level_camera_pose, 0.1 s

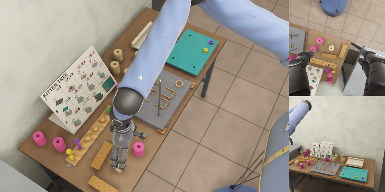R -84 1096 498, 0 100 0, -31 0 -95, 140, tips 0 -82 177, 15 80 179, -15 80 179. Base. Camera 1501, -1 83 56, 100 1 0
R479774374500600500469500405140t500500500i500500500m500500500 B500500500

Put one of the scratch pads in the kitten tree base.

R475781378500600500481500402125t500508499i500490499m500490499
